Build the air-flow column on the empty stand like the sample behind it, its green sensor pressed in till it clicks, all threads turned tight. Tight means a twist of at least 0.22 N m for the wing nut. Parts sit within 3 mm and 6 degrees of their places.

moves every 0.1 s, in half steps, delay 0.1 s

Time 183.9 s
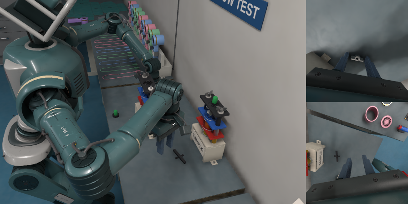C536 R514654399501600500430500429032e472608337 L502700520500600499566500575048e453612567

hold
L500502500500500502460
L500502500500500502460
L500500500500500500460
L500500500500500500463
hold
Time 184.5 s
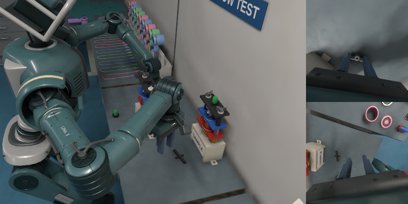C536 R514654399501600500430500429032e472608337 L502700520499600499566501575035e453612567

hold
Re500488498 L500480500e496482500
L500456500
L500426500500502498500
L500408500500504500500
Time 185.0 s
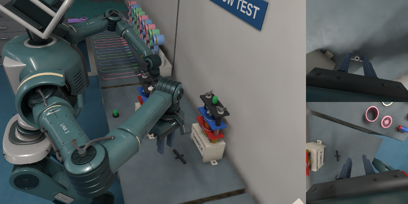C536 R514653399501600500430501429032e472606337 L502693520499600499567501575035e452609568

L500394500500506500500
L500392500500506502500
L500392500500506502500e484446499
L500394498500506500500
L499398490500506500500
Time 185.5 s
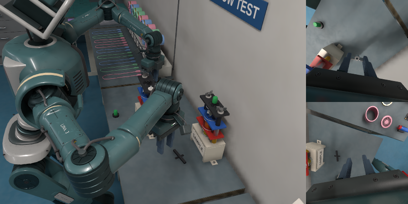C536 R514653399501600500430500429032e472606337 L502665520500600499570501571035e447596570

L499406478
L499418456500506502500
L500428434500506500500
L499436420500506500500
L497442414500506500500
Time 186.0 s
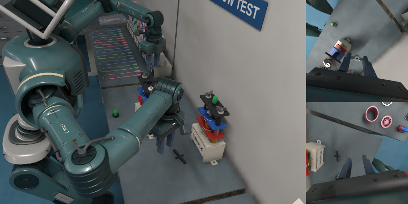C536 R514654399501600500430500429032e472606337 L502642509500600500574501567035e448585564

L496454408e530464438
L496468406500504500500
L498490402
L498508402
L498516408
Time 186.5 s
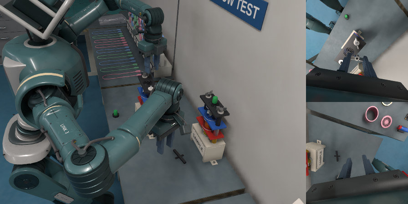C536 R514654399501600500430500429032e472606337 L501634484499600500576501565035e457578547

L497518422
L497514446
L498510468
L499504486
hold
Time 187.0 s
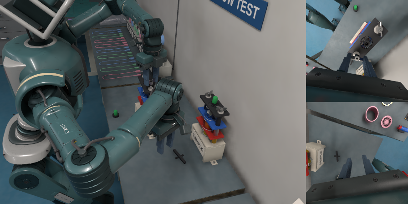C536 R514654399501600500430500429032e472606337 L500637468499600500576501565035e463578534

hold
L500500500
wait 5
L500504500
L500506500
L500508500
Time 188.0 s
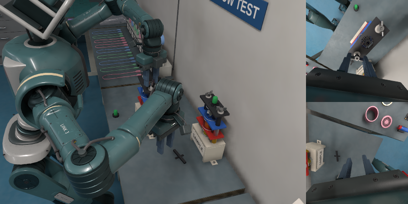C536 R514654399501600500430500429032e472606337 L500638468499600500576501565035e464579534

L502510500
L502510500
L500510500
L500510500
L500508500
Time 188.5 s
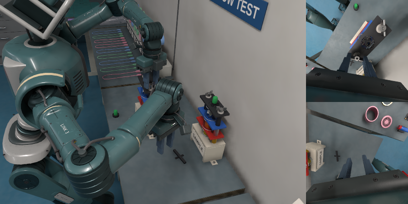C536 R514654399501600500430500429032e472606337 L500640468499600500576501565035e464579534

L500508500
L500508500
hold
L500500500
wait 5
L500502500500546500500
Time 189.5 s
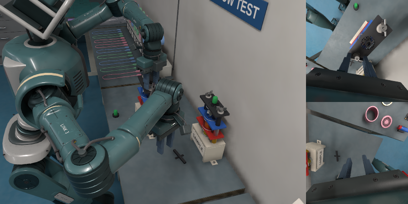C536 R514654399501600500430500429032e472606337 L501641468499600500576501565035e465580534

L500502500500594500500
L500504500500612500500
L500504500500612500500
L500504500500612500500
L500504500500606500511e506518504
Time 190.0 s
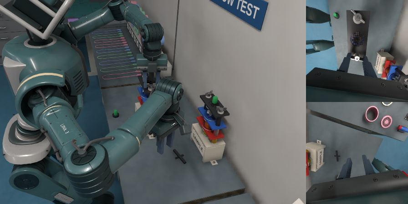C536 R514654399501600500430500429032e472606337 L501641468500600500599500485035e467587536

L500504500500568500500
L500502500500526500500
hold
L502500502
L509500513
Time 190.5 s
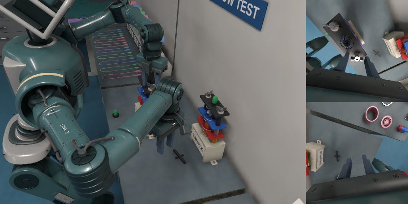C536 R514654399501600500430500429032e472606337 L501641468500600500585500447046e468588536

L513498523500498500490
L515498515500496500500
L514500503500492500500
L524500499500486500500
L534500500500480500500
